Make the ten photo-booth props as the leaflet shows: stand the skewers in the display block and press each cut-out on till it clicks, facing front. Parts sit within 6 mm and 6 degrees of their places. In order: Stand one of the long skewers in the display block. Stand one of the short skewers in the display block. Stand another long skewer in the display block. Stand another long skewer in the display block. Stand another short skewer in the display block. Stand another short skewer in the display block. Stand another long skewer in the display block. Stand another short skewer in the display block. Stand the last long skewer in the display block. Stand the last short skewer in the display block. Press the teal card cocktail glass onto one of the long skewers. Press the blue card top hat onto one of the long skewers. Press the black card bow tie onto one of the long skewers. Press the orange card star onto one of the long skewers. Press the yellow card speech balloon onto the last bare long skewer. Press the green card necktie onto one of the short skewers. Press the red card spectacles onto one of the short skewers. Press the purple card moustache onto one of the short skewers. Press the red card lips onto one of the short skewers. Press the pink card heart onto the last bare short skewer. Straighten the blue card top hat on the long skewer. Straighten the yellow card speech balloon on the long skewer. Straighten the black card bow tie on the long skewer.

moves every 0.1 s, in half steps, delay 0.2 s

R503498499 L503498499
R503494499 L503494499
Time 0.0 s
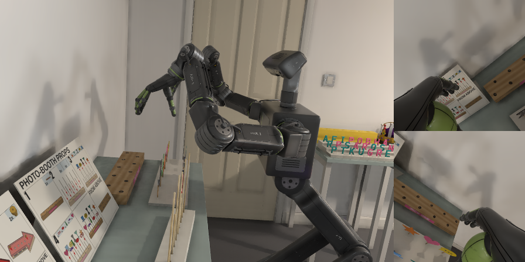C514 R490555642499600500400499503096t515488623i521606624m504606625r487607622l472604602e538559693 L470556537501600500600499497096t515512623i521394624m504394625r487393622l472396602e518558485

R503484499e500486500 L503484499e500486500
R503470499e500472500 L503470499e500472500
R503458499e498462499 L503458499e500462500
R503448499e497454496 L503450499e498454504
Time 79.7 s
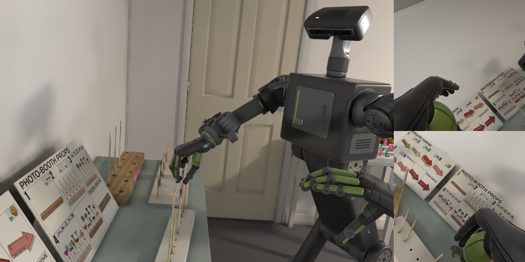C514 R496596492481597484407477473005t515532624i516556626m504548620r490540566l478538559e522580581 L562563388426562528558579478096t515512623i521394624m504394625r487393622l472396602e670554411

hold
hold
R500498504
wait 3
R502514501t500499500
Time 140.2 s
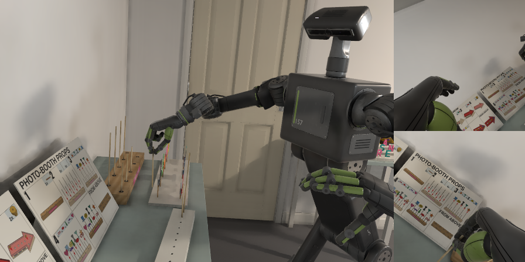C514 R471586531477596486403476492000t517544622i516558626m505550622r490540566l478538559e520561613 L562563389426562528558579478096t515512623i521394624m504394625r487393622l472396602e670554411

R470498602500516500500
R469498604500516500500e538458561
R469500604500518500500
R470500602499518502500
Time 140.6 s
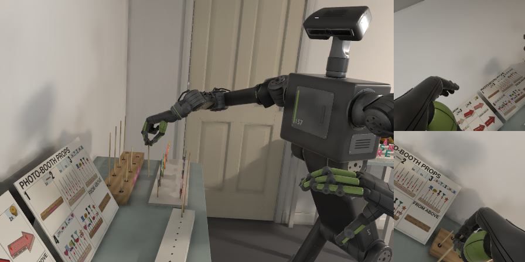C514 R464586550476596489403476503000t517544622i516558626m505550622r490540566l478538559e528556627 L562563389426562528558579478096t515512623i521394624m504394625r487393622l472396602e670554411

R470500602499516502500
R470500602500516500500
R470500602500518500500
R470502602500518500500
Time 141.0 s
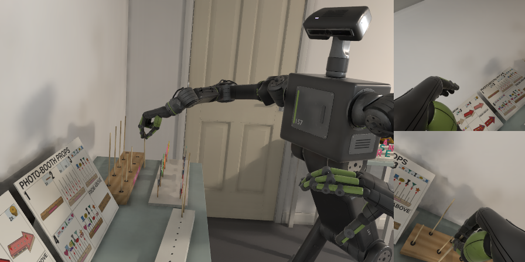C514 R456587576474596492405475517000t517544622i516558626m505550622r490540566l478538559e536547638 L562563389426562528558579478096t515512623i521394624m504394625r487393622l472396602e670554411

R470502602499518502500
R470502602499516502500
R470502602500516500500
R471502600500518500500
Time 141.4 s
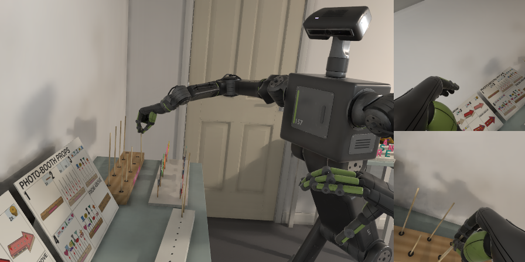C514 R449588598473596495408476530000t517544622i516558626m505550622r490540566l478538559e543540644 L562563389426562528558579478096t515512623i521394624m504394625r487393622l472396602e670554411

R472502599499518502500
R473502592501516503500
R476502583502514501500
R483502561500510500500
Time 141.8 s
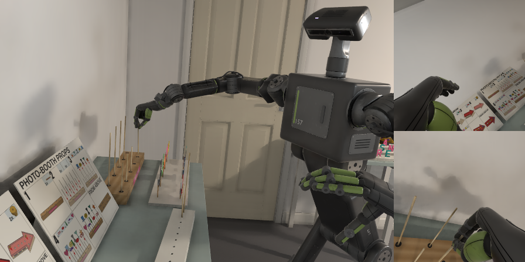C514 R443589617473596497412476540000t517544622i516558626m505550622r490540566l478538559e546537646 L562563389426562528558579478096t515512623i521394624m504394625r487393622l472396602e670554411

R490502540500506500500
R497500519
hold
hold
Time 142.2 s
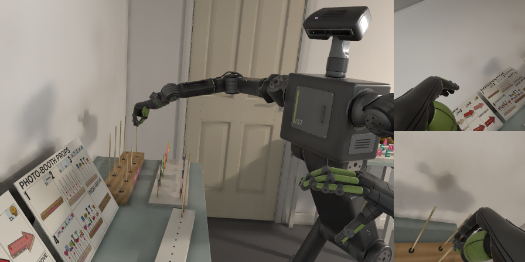C514 R439590632473596500415476547000t517544622i516558626m505550622r490540566l478538559e545537645 L561563389426562528558579478096t515512623i521394624m504394625r487393622l472396602e670554411

R502498501
R502500501
R500512500500500504500
R499526497501500507500
R499536497501500507500
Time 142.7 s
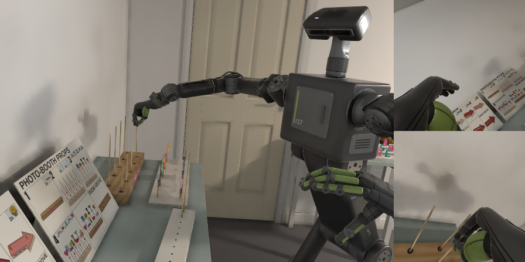C514 R439590632472596500415475547000t517544622i516558626m505550622r490540566l478538559e545537645 L562563389426562528558579478096t515512623i521394624m504394625r487393622l472396602e670554411

R500542500502500505500
R500542500
R502538501
R502532501
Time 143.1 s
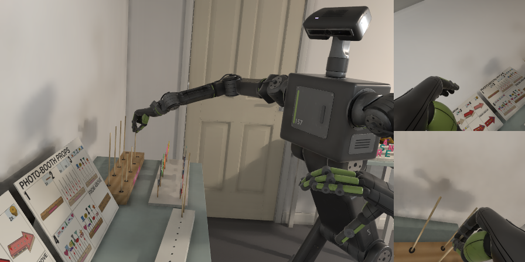C514 R438599632468595501416471547000t517544622i516558626m505550622r490540566l478538559e545539645 L562563389426562528558579478096t515512623i521394624m504394625r487393622l472396602e670554411

R502530501
R502528501
R502526501
R503526499
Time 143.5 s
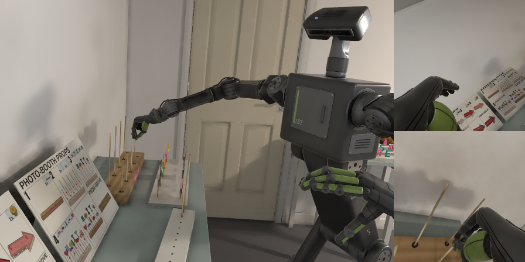C514 R438606632468595501416471547000t517544622i516558626m505550622r490540566l478538559e543543644 L561563389426562528558579478096t515512623i521394624m504394625r487393622l472396602e670554411

R502522501
R502512501
hold
hold
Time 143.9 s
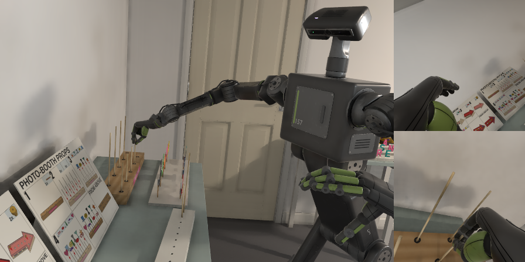C514 R438612632468595501416471547000t517544622i516558626m505550622r490540566l478538559e543546643 L561563389427562528558579478096t515512623i521394624m504394625r487393622l472396602e670554411

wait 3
R501496498
hold
hold
R501498498
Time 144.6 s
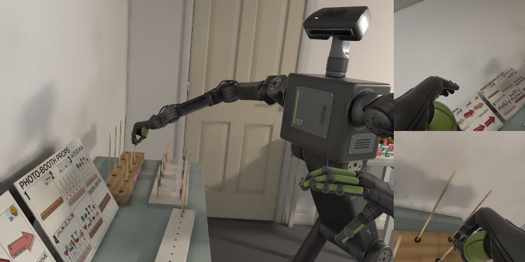C514 R438612631468595501417471547000t517544622i516558626m505550622r490540566l478538559e543546643 L561563389426562528558579478096t515512623i521394624m504394625r487393622l472396602e670554411

hold
Rt499494502i500501500m500500499
Rt500495501i500501500m500501500
Rt500495501i500499500
Rt500496501i500499500
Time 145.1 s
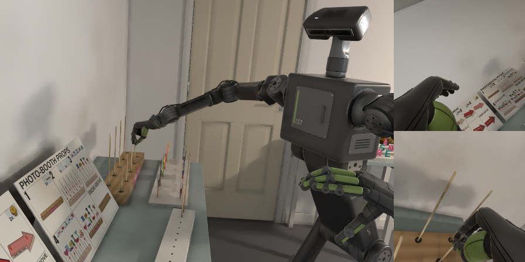C514 R438612631468595501417471547000t516544622i516558626m505550622r490540566l478538559e542546643 L561563389426562528558579478096t515512623i521394624m504394625r487393622l472396602e670554411

Rt499495501
Rt499495501m500499500
hold
Rt499497500
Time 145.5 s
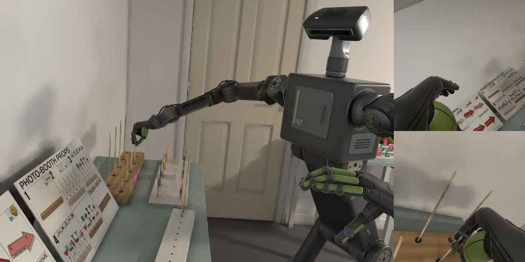C514 R438612631468595501417471547001t516538623i517558626m504551622r490540566l478538559e542546643 L561563389426562528558579478096t515512623i521394624m504394625r487393622l472396602e670554411

hold
Ri500501500
Rt500499500
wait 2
R502480501
R502464501
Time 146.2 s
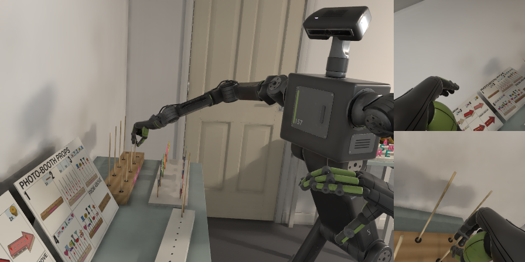C514 R438612631468595501417471547007t515532624i517558626m504550622r490540566l478538559e542546643 L561563389426562528558579478096t515512623i521394624m504394625r487393622l472396602e670554411

R503458499
R503466499t500501500
R502478501
hold
